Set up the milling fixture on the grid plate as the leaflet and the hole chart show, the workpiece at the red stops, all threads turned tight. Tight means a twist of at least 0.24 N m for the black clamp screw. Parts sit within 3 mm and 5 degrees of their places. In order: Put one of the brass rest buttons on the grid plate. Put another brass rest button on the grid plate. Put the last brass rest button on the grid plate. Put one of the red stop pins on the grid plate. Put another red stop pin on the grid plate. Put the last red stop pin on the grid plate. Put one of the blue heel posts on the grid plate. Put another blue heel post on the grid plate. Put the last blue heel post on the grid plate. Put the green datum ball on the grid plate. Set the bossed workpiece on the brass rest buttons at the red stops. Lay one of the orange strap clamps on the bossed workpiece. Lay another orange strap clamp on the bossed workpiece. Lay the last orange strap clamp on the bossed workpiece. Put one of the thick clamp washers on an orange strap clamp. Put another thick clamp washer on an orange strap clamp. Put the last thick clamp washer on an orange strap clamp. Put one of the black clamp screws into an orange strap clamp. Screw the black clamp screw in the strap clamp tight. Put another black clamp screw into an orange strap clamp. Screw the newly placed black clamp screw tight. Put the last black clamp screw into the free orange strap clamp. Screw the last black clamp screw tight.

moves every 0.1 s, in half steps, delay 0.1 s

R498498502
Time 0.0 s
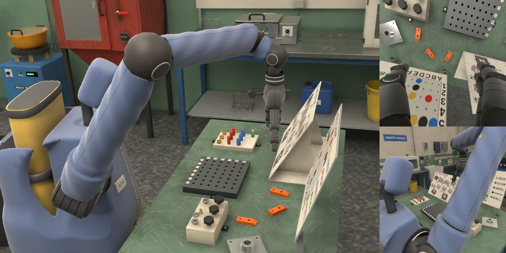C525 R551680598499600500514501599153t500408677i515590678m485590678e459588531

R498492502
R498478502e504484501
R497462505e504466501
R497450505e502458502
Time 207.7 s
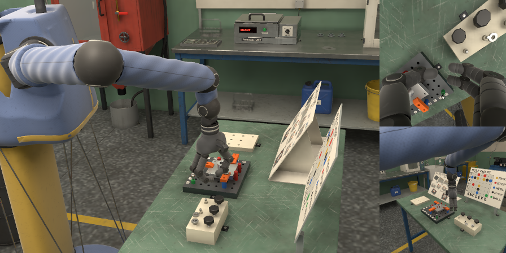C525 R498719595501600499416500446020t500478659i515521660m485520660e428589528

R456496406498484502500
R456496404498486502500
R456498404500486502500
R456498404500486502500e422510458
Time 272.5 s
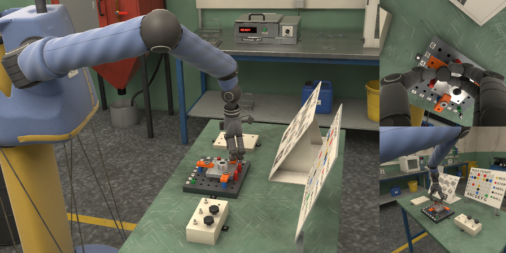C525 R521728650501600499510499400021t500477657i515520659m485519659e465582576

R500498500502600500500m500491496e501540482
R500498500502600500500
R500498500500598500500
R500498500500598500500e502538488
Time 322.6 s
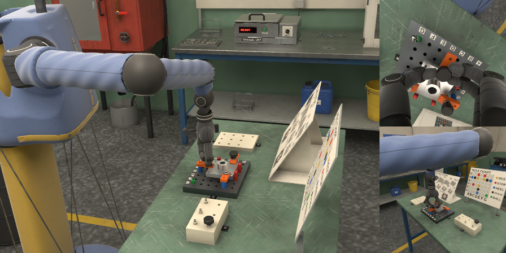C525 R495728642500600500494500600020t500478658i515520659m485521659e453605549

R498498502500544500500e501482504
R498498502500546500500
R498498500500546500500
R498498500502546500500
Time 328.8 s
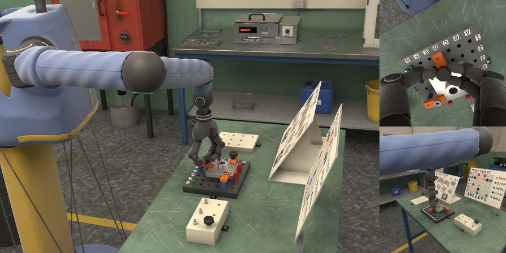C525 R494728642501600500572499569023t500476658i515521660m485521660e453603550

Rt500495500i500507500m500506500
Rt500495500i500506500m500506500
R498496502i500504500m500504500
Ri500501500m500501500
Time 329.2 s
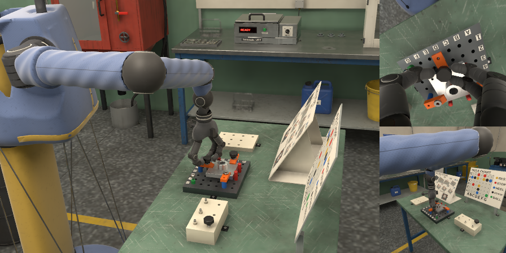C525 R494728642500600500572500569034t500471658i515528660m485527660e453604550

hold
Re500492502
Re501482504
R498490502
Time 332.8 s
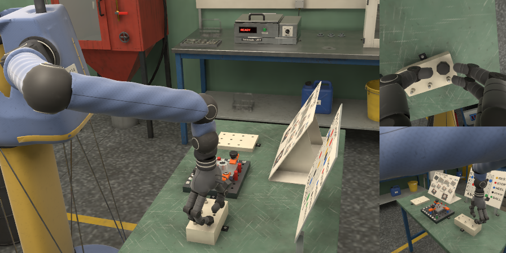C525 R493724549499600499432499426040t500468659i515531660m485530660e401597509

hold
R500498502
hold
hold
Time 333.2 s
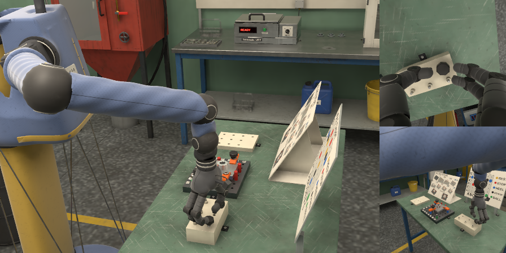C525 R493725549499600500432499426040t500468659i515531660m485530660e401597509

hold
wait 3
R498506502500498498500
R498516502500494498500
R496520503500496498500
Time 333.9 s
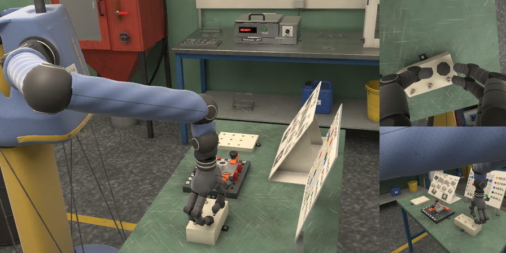C525 R493725549499600499433499426040t500468659i515531660m485530660e401597509

R498518502t500504500i500496500m500496500
R498514502t500503499i500499499m500499499
R498508502t500503500i500497500m500497500
R498502502t500500499i500499500m500499500
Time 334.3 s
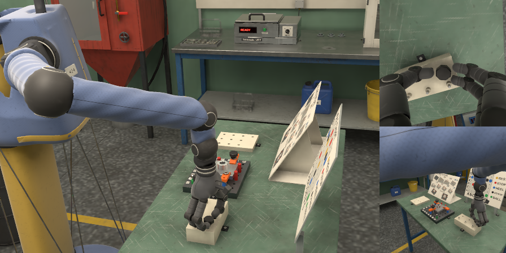C525 R493730549500600499434500425035t500471658i515528660m485528660e402599509

Rt500502499i500498500m500498500
Rt500499500i500499500m500499500
Rt500501500i500498500m500498500
Rt500504500i500495500m500495500
Rt500504500
Rt500504500i500495500m500495500
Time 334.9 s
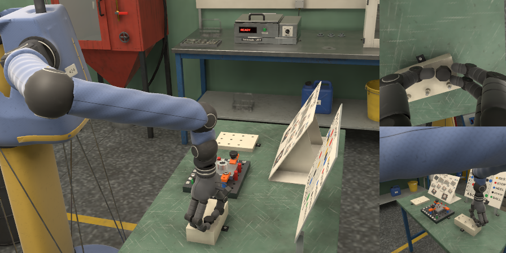C525 R493731549500600499434500425028t500474658i515524660m485524660e402600509

Ri500495500m500495500
Rt500498500i500501500m500501500
Rt500500499i500500499m500500499
Rt500503498i500498499m500498499
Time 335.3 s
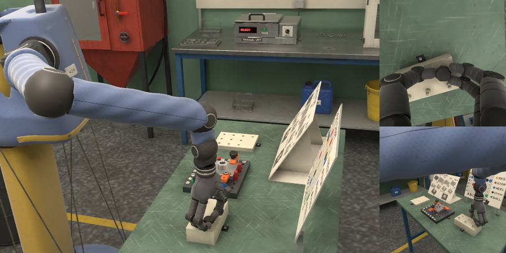C525 R493730549500600499434500425025t500475659i515521660m485521660e402600509

Rt500504498i500497499m500497499
hold
Rt500504499i500496499m500496499
hold
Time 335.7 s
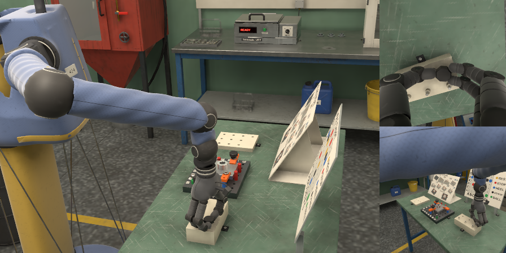C525 R493731549500600499434500425023t500476658i515521660m485521660e402600509

Rt500504499
Rt500505499i500496499m500496499
R498494502
R498482502
R498468502498498500500
R498452502
R499436506500498500500e492474501
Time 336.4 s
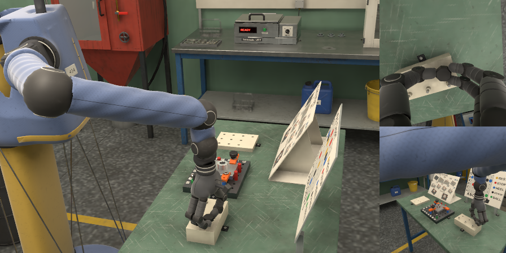C525 R493727549500600499434499424022t500476658i515521660m485521660e401598509

R498418511500488502500e492464503
R504406524500476502500e499460508
R513424555500462502500e523464519
R520456586500450502500e548468531
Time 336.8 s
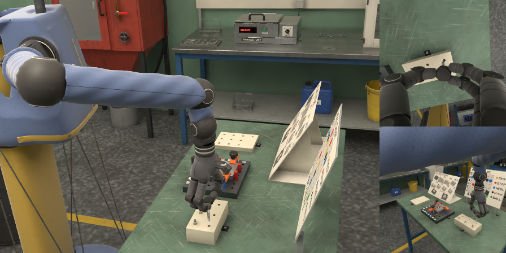C525 R493711551500600499442500419022t500476658i515521660m485521660e399591509

R525480603500440502500
R525492607500436502500
R524496608500434500500
R524496608500432500500e569480550
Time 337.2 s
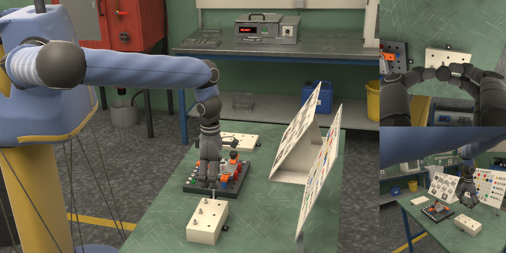C525 R498706571499600499481499402022t500476658i515521660m485521660e411584517

R524496608500432500500e572478557
R524496608502434502500e570482560
R524498610502436502500
R525498605500440500500
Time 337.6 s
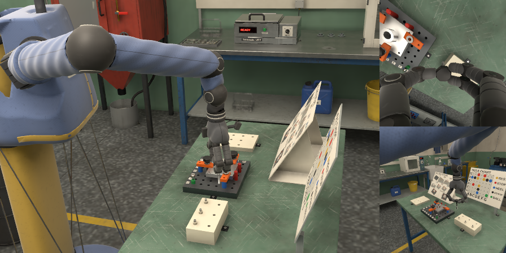C525 R504706594499600499531499405022t500476658i515521660m485521660e427579530

R522502598500448500500
R520506586502456500500
R512516559502470500500
R504522528502484500500e521512519
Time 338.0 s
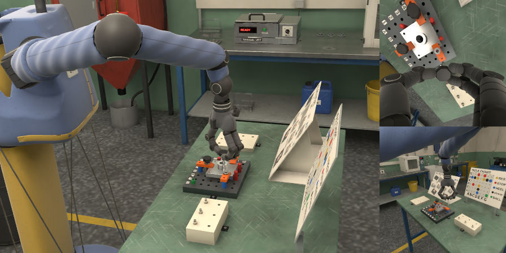C525 R510707617499600499569500427022t500476658i515521660m485521660e443577545

R500514510
R499502504
hold
hold
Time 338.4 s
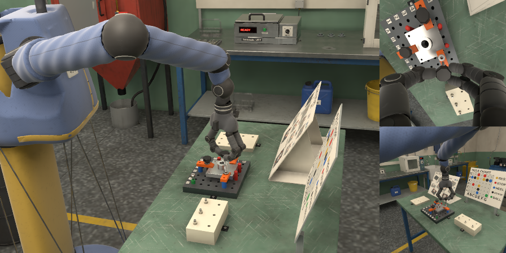C525 R510711619499600499572500431022t500476658i515521660m485521660e444578546

hold
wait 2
R498498502
R499500508
R502502512500500498500
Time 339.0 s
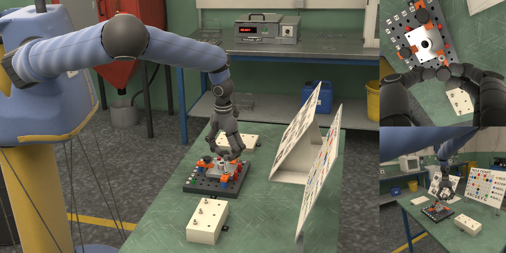C525 R510711619499600500572500430022t500476658i515521660m485521660e444578546

R502502512
R500502510
R500504510
R499506508
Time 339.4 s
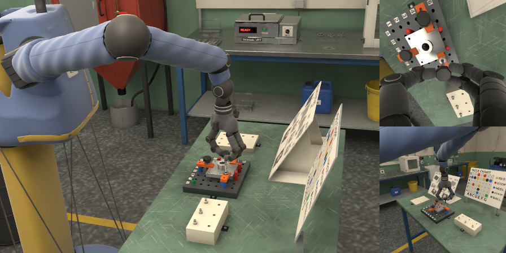C525 R511712621500600499572500430022t500476658i515521660m485521660e445579547

R499506506500500498500
R499506504
R498508502
R498508500
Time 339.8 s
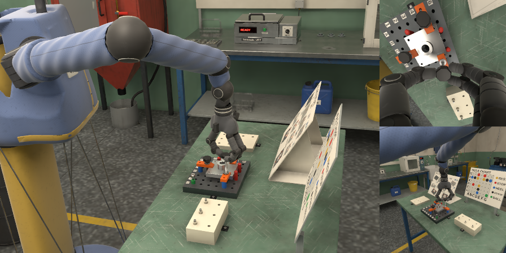C525 R511714621500600499572499430022t500476658i515521660m485521660e446580548

R498508500
R498506502
R498508502
R498508502
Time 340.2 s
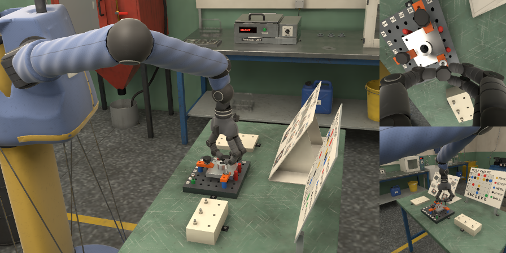C525 R511716621500600499572499430022t500476658i515521660m485521660e446582548

R498508502
R496508503
R496508503
R498508502
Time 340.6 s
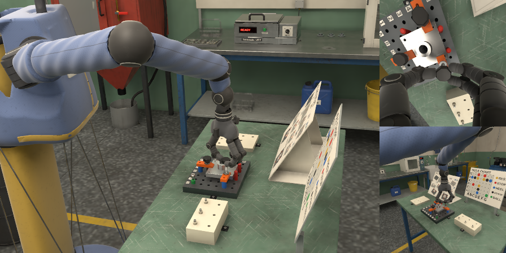C525 R511719621500600499572499430022t500476658i515521660m485521660e447583548

R498508502
R498508502
R498506502
R498506502
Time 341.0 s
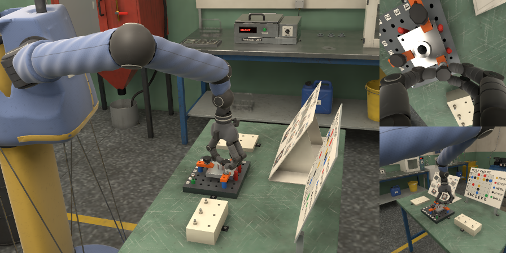C525 R511721621500600499572499430022t500476658i515521660m485521660e448585548

R498508502
R498508500
R498508500
R498508502
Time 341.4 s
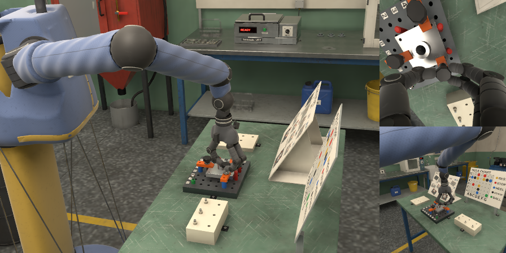C525 R511724621500600499572499430022t500476658i515521660m485521660e448586548

R498508502
R498508502
R498508502
R498504502
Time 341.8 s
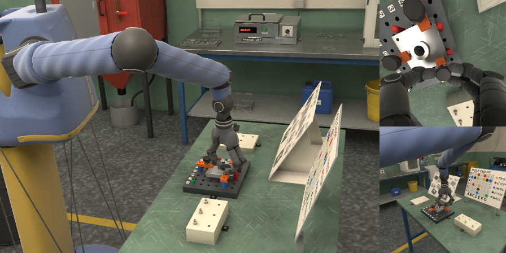C525 R511726621500600499572499430022t500476659i515520660m485520660e449588548

R498496502
hold
hold
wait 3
R500498502500540500500
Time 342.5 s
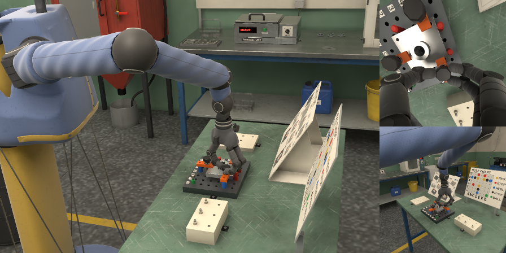C525 R511726621501600499572499430022t500476659i515520660m485520660e449588548

R500498502500580500500t500506498i500496498m500495498
R500498502500596500500t500506497
R500498502500596500500e501528492
R500498502500596498500
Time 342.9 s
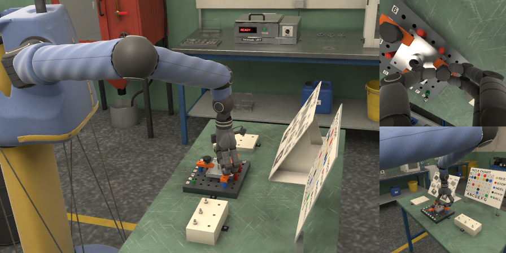C525 R511726621500600499514499401022t500476659i515520660m485520660e449593546

R500498502500598498500
R500498500502596500500e496524490
R502498500502594500500
R502498500500596500500
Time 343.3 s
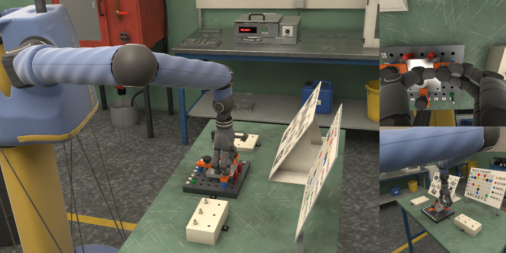C525 R511726621500600500452500412022t500476658i515520660m485520660e448597545

R500498500500596500500
R500498500500596498500
R500498500500596498500e496524490
R500498498500596500500
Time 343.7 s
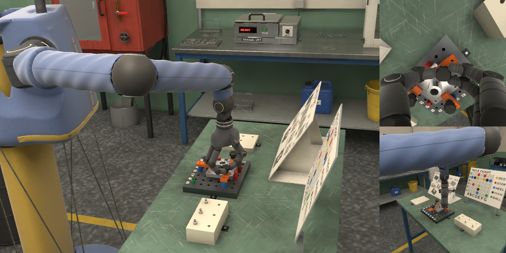C525 R512726621500600499406500467022t500476658i515520660m485520660e447603543

R500498498500596500500e497520492
R500498498500596498500
R500498498500596498500
R498498498502596500500e494520491
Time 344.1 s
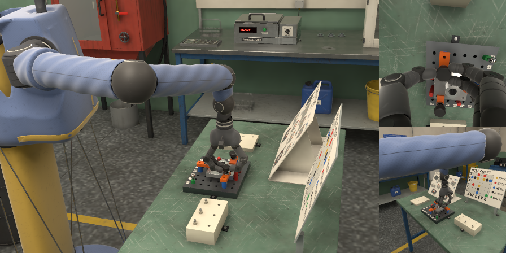C525 R512726621500600499412501547022t500477658i515520660m485521660e447608541

R498498498502596500500
R498498498500596498500
R498498498500596498500
R498498500500596500500e497520494
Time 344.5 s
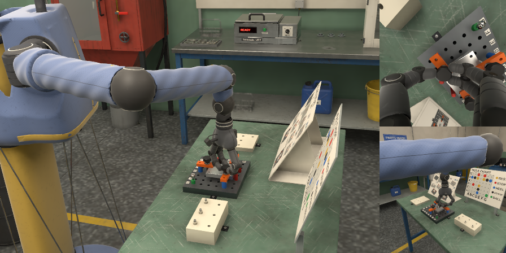C525 R511726621501600499456501590022t500477658i515521660m485521660e446611540

R498498500500596500500
R498498500500596500500
R498498500500596500500
R498498500500596500500
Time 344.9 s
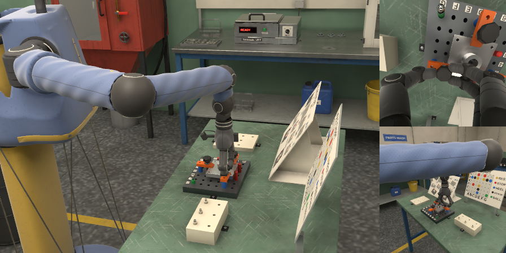C525 R511726621500600499528501596022t500477658i515521660m485521660e446616539

R498498500500594498500
R498498500500590498500
R498498500502590500500
R498498500502592500500
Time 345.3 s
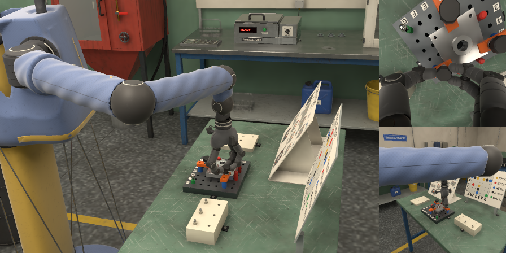C525 R511726621501600499583500555022t500477658i515521660m485521660e445620539

R500498500500594500500e505462503
R500498500500596500500
R498498500500596500500t500504498i500496499
R498500500500572500500t500503499i500498499m500498499e500510498
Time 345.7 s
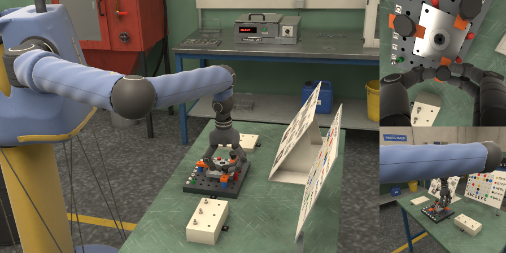C525 R511726621500600499599500487022t500476658i515521660m485520660e446617539

Rt500501500i500500499m500501500e502490500
R498500500500496500500t500499500i500502500m500503501
R498500500500476500500t500498499i500503500m500504500
R498500498500452500500t500497499i500503500m500504500e497490496
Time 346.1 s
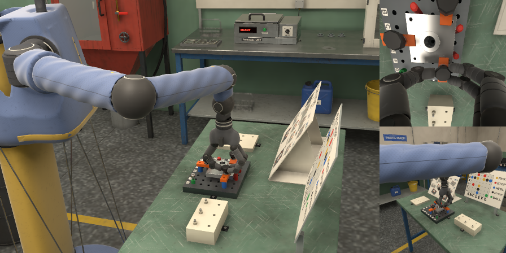C525 R511727621500600499595500470025t500474659i515522659m485522660e446617540

R498498500500424500500
R498496502500408500500i500502500
R498496502500404500500t500501500i500501500e500482502
R498496500500406500500t500501500
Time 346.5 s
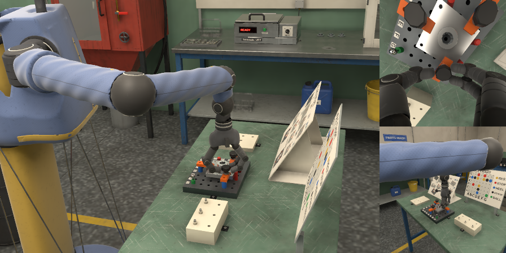C525 R511727621500600499594500535031t500472658i515525660m485525660e446613540

R498496502498406500500
R498496502498406500500i500499500
R500496502498406502500i500499500m500501500e503482504
R500498500500404502500t500500501i500501500
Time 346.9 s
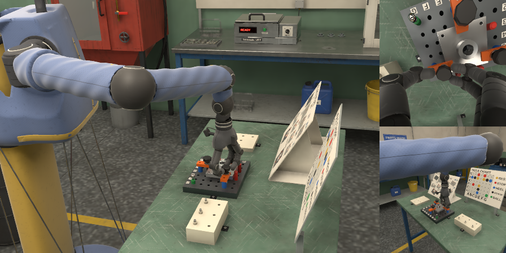C525 R511727620501600499555500583030t500473658i515525660m485525660e446611540

R500496502500404500500e500482502
R498496502498406500500
R501496504498406500500
R501498504500406500500e503484508
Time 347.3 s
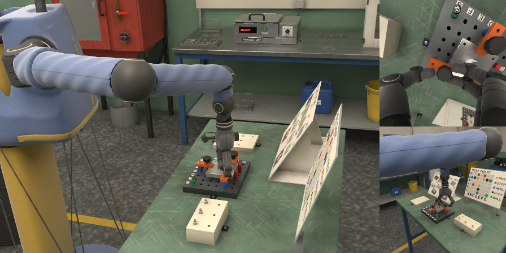C525 R511727620500600499477501597031t500473658i515526660m485526660e447605542

R500496502500406500500
R498496502500406500500
R499496504498406500500e503478508
R498498502498406500500
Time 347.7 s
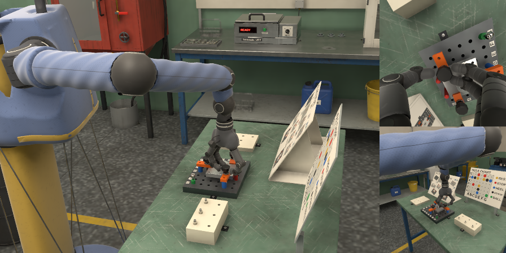C525 R512727621500600500424500565031t500473658i515526660m485526660e447602543

R499498504500406500500
R499496504500406500500e504480510
R499496504498404500500
R499496504498402500500
